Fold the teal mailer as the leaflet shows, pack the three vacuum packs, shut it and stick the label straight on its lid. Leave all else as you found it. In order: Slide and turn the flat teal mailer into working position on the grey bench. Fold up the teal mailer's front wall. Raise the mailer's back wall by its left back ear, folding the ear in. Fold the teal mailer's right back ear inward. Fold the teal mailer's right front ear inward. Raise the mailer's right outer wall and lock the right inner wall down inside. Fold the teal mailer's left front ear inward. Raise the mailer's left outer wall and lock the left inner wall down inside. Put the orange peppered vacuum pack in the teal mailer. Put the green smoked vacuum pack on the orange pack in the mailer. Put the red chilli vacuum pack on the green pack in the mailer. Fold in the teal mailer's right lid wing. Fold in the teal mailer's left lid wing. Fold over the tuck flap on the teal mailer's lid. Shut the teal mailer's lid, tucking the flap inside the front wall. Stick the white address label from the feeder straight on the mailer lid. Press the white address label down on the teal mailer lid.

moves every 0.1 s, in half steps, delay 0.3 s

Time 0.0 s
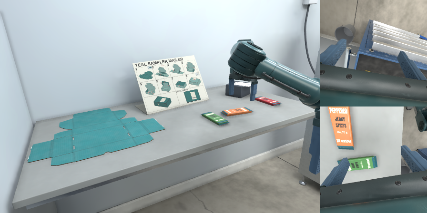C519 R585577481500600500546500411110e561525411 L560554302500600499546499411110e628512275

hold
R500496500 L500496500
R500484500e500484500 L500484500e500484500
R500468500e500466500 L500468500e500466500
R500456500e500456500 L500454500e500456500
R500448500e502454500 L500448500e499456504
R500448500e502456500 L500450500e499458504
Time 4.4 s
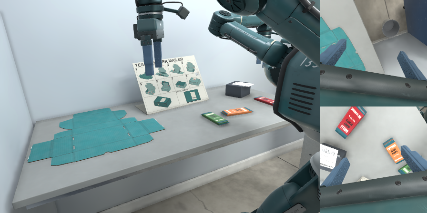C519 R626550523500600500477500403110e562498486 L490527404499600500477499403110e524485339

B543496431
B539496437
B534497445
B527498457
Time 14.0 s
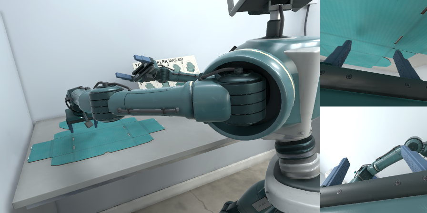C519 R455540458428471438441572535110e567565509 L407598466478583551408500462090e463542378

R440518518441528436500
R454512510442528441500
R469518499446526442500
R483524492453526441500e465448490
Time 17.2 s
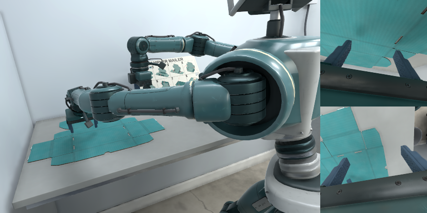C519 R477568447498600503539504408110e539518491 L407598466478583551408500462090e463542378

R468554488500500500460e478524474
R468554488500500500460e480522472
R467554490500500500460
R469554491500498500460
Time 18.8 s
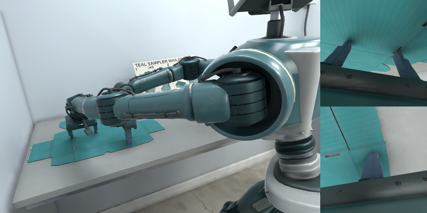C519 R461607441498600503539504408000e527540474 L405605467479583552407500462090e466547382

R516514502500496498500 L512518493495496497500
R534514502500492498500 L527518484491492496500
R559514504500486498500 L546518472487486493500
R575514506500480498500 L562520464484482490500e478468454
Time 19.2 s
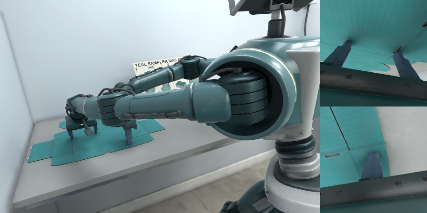C519 R461607441497600503540504409000e528539475 L406605466478583552408500461090e465547381

R589514507500476498500 L574520456481478487500e483460461
R595514509501474496500 L582520452479476485500e487464468
R596514511501472496500e544492558 L586522449478474482500e492468475
R594514510501472496500e541490551 L587522447478472480500
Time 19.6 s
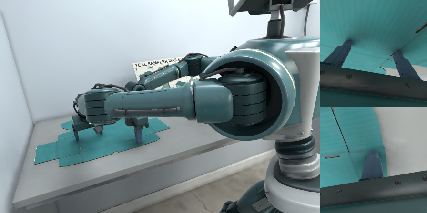C519 R475607442496600503552505415000e534538487 L416605460475588541414499449091e460540371

R590514511500474498500 L586522449480472481500
R582514510499476498500 L584522450482474479500
R576514510499478496500 L574522458484478480500
R562514509501482496500 L563522462488480483500e498492489
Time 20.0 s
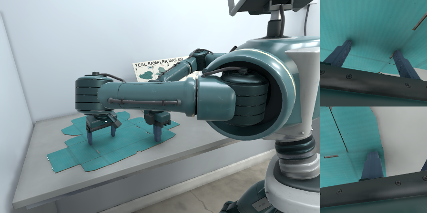C519 R493607444495600503568505427000e543535499 L433605450477594524425499434090e459533366

R542514504501488496500 L540520473493488488500
R520514503 L520520486
R510514502
R508514502501500496500 L506520493499498494500
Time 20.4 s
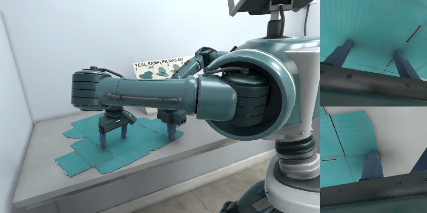C519 R505607445495600502577505436000e549534504 L445605444482597515434499425090e459530364

hold
R510514502 L508520494
R519514505501496496500 L517520488499494494500
R529514507501490496500 L529520480499488494500
R537514509501486496500 L539520474499486494500
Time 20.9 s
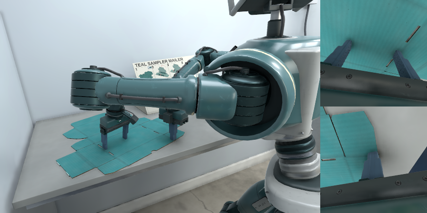C519 R505607445495600502577505436000e549534505 L445605443482597514434499425090e459530364

R540514512501486496500 L542520471499484494500
R538514511501486496500 L542520473499484494500
R535514508501488496500 L537520476499486494500
R525514506 L525520481499490494500
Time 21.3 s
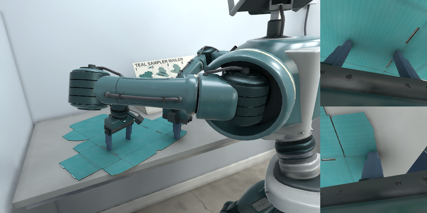C519 R511607446495600502582505443000e553534507 L451605440481597513440499420090e459529362

L513520489
hold
hold
R506498499 L505506495
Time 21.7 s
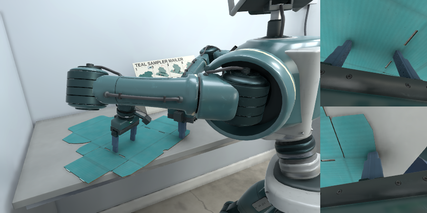C519 R515607447495600502585505448000e555534509 L455605437480597512445499416090e458528360

R506484493 L500494500499500496500
R494480472500508500500 L481488512501506496500e501494504
R489484452500514500500 L464488522502514499500e502496511
R485492445500518500500 L457494527502518500500e502502517
R483496444500518500500 L460498527500518500500
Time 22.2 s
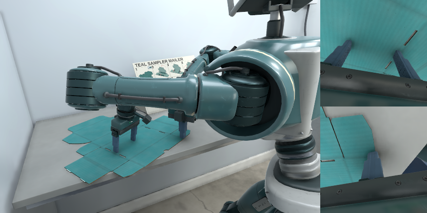C519 R515605446497600502585504447000e553532508 L455605438482598511445499417090e459527361

R473504440 L475510517
R466514438500504500500e446510442 L492524506500504500500
R475528459e464514462 L498530500
R491534486e487518485 L500532500e500508500
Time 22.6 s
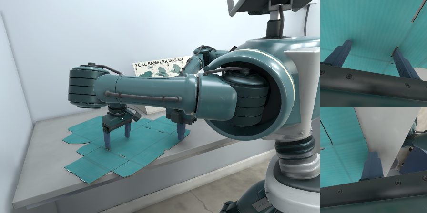C519 R512603434497600502578504437000e543533498 L446603443484598513435500424090e459529364

R498524501 L500534500e500518502
Le500518502
hold
hold
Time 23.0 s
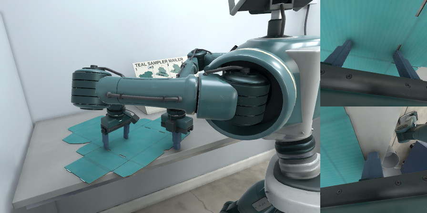C519 R508608427497600503577504436000e538536493 L446605443483598513434499425090e459530365

R494508509
R490504514498498500500
R485504521
R481504520
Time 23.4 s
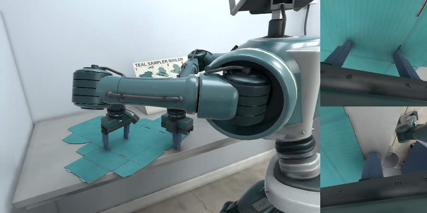C519 R508608427497600503577504436000e538536493 L446605443483598513434499425090e459530365

R484504517
R487502513
R487490511502500500500
R487476509503500503500
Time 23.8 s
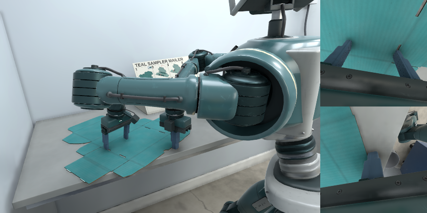C519 R506608429497600502578503437000e539536495 L446605443483598513434499425090e459530365

R486466509509500513500
R483466512517500523500e496456493
R480468516520504528500 L503534497
R479472520520508529500
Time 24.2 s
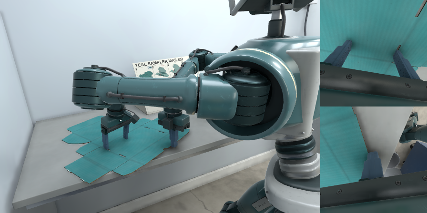C519 R505605430497600503578505437000e539533495 L446605443483598513435499424090e459530365

R476476529518516529500
R474478539514522528500
R475482545504528519500
R478486546495530513500
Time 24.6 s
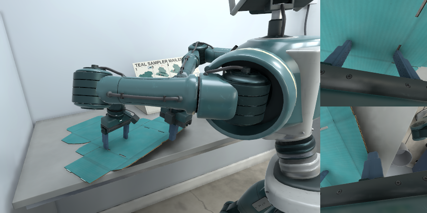C519 R503599433479596517572527436000e538526493 L446605444483598514435499424090e459530365

R487494530494520507500
R495496511500508502500
hold
hold
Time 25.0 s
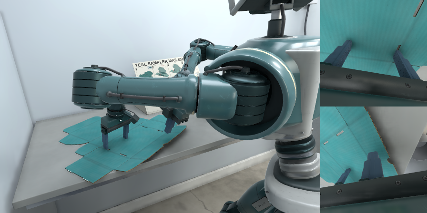C519 R499595441471593523555536424000e542525497 L445605444482597514435499424090e459530365

hold
hold
R496504501
R494504501
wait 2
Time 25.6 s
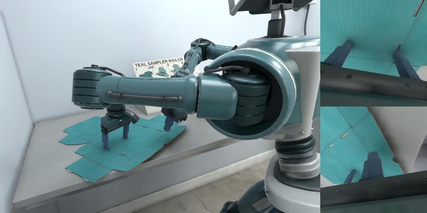C519 R499595442471593524553536424000e542524496 L445605444482597514435499424090e459530365

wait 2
R500502500499498498500
R506508491494490490500
R514512483492482484500
R520514478488480481500
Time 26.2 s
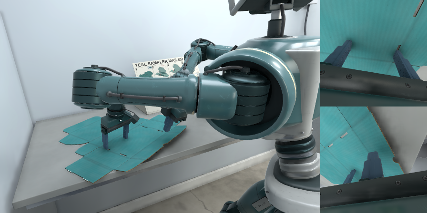C519 R499595442471593524553536424000e542525496 L445605444482597514435499424090e459530365

R520514476489478479500
R520514478489478479500
R520514478489478479500e500506500
R522514479489478479500e498510500
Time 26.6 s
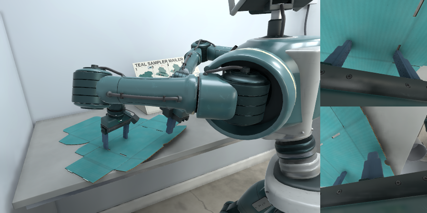C519 R503597438480597514566524429000e542527498 L445605444482597514435499424090e459530365

R519516480490480481500
R509534490493488488500
R500554500499496496500
R493540502506500508500
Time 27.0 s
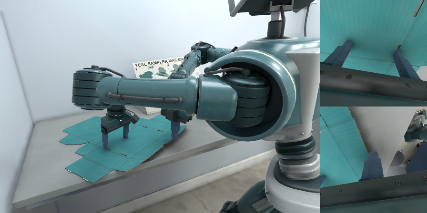C519 R507599433493600504580508440000e542530498 L445605444482597514435499424090e459529365

R493516504512500517500
R486502509514500520500
R480500514512500517500
R478486513511500515500
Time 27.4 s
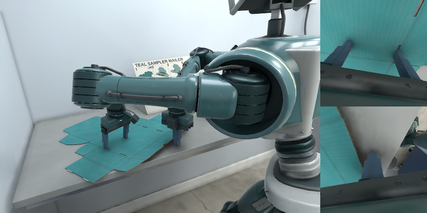C519 R508607432492600505582509443000e541533496 L445605444482597514435499424090e459529365

R483468512509500514500
R484460515506504510500
R483462520502508507500e509470504
R478470530503516513500
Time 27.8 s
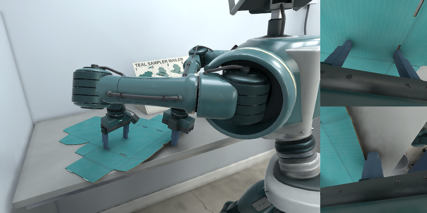C519 R505605435480597514580525445000e540530495 L445605444482597514435499424090e459529365

R476478538505522520500
R477482544500528516500
R479486542495532511500
R485492529495522505500
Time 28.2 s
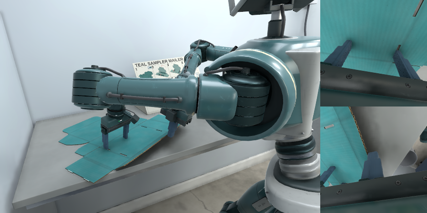C519 R502598438472594518573533440000e542525497 L445605444482597514435499424090e459530365

hold
hold
hold
R476496531497504503500 L503538488
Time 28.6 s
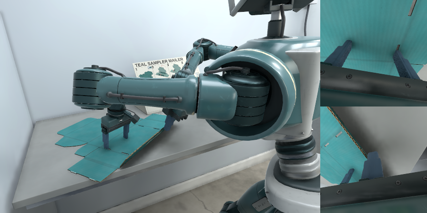C519 R499595444469593521559536428000e545525500 L446605444482597514435499424089e459530365

R456490553490508506500 L503540488
R455492549488518507500
R466496531488530505500
R472498522488536505500e500502500
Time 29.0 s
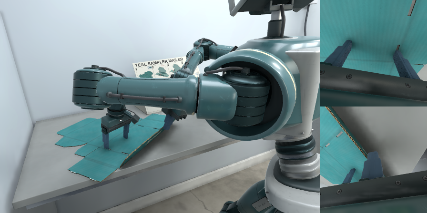C519 R496594448468593519558535426000e549525503 L446605444482597514435499424089e459530365

R472500520488536507500
R473502518488536507500
R476504515488540507540
R485504513481562510540
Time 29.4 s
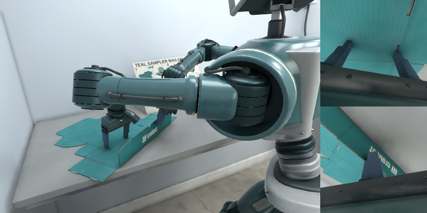C519 R490592453467593517540530413000e550526504 L446605444482597514435499424089e459530365

R492504508471584516540
R494504507467594517540e501524502
R494506507470588515540e501520502
R483506512481556510540
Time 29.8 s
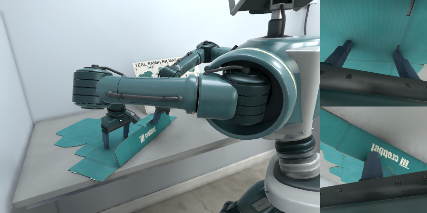C519 R487592455467593518502519402000e550530505 L446605444482597514435499424089e459530365

R473506518493522504540
R469508517498504501540
R474514514500500500537
R482518508
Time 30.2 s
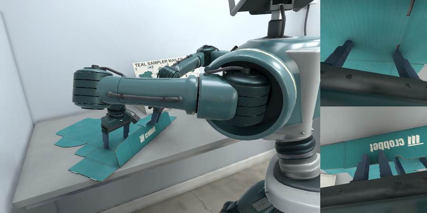C519 R485592456467593518453501412029e550533505 L446605444482597514435499424089e459530365

R489520502
R494522499
R496522501
R496524501
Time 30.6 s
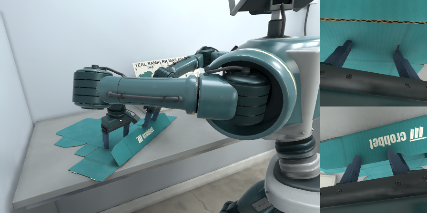C519 R481594458467592518453500412065e549535504 L446605444482597514435499424089e459530365

R496524501
R498526501
R498526501
R498530501
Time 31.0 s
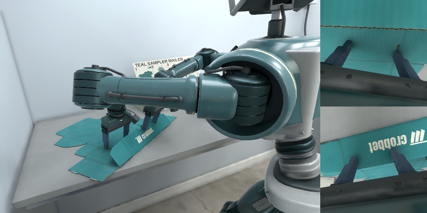C519 R481597458466592518453500412070e549537504 L446605444482597514435499424089e459530365

R498532501
R498536501
R498540501
R498544501
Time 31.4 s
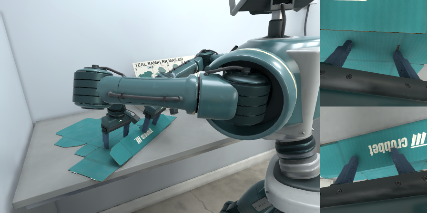C519 R480599458465592519453500412070e549538504 L446605444482597514435499424089e459530365

R500548502496500493500
hold
R502544500
hold
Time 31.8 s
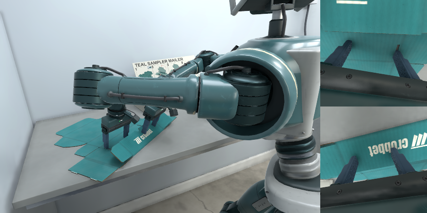C519 R480601459463591520453500412070e549539504 L446605444482597515435499424089e459530365

hold
hold
hold
hold
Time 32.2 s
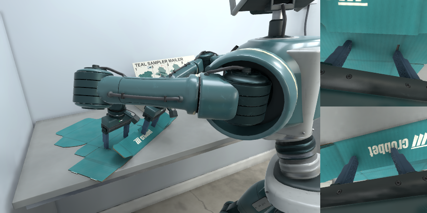C519 R479601459463591520453500412070e549539504 L446605444482597515435499424089e459530365

hold
hold
hold
hold
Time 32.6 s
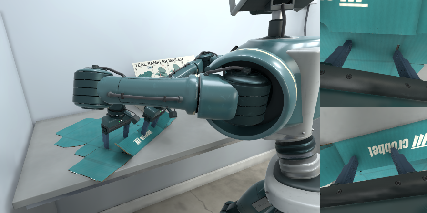C519 R479602459463591520452500412070e548540504 L446605444482597514435499424089e459530365

hold
hold
hold
hold
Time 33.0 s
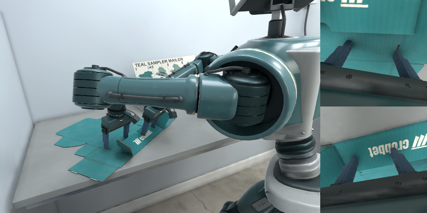C519 R479603459464591519453500412070e548540504 L446605444482597514435499424089e459530365

hold
hold
hold
R507516498
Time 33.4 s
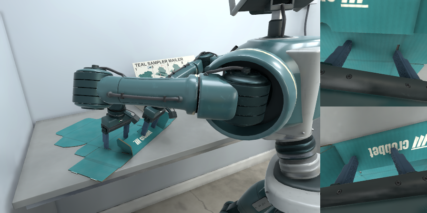C519 R479603459464591519453500412070e548540504 L446605444482597514435499424089e459530365

R504502499e500494500
R497486505e501484502
R485474513e501482502
R485486513e500492500
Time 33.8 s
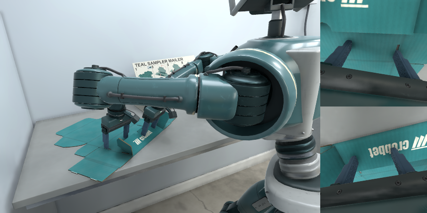C519 R480603459465592519453500412070e548539504 L446605444482597514435499424089e459530365

R490506508
R495520505
R495526503
R495528503
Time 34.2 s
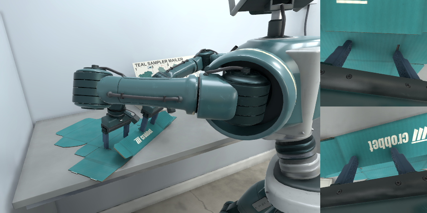C519 R478599460467593518452500412070e548537504 L446605444482597514435499424089e459529365

R497532503
R497538503
R497540503
R500536502
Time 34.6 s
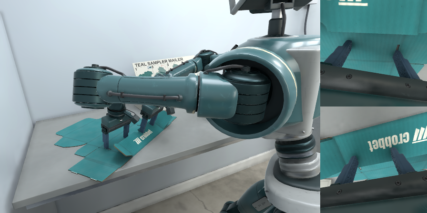C519 R477600461465592519452500412070e548538504 L446605444482597514435499424089e459529365

hold
hold
hold
hold
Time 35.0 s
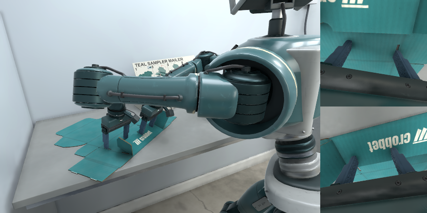C519 R476602461465592519452500412070e548539503 L446605444482597514435499424089e459530365

hold
hold
R520494493
R539462485498500493500e513472513
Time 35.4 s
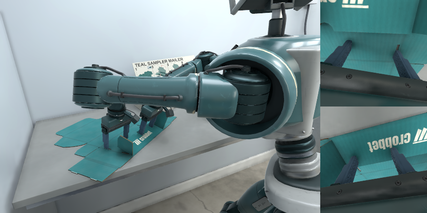C519 R476602461465592519452500412070e548539503 L446605444482597514435499424089e459530365

R545450482494500490500e513466513
R541456483492500484479
R531462491487500476500
R521460499484498471500
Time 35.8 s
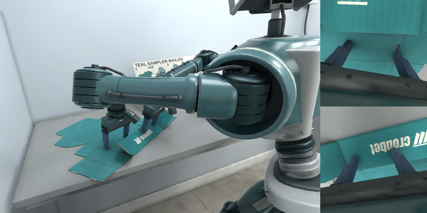C519 R482597459468593518453500412070e550535505 L446605444482597514435499424089e459530365

R506460508485498470500
R494464517485498470500
R479478526484498471500
R469494534484500471500
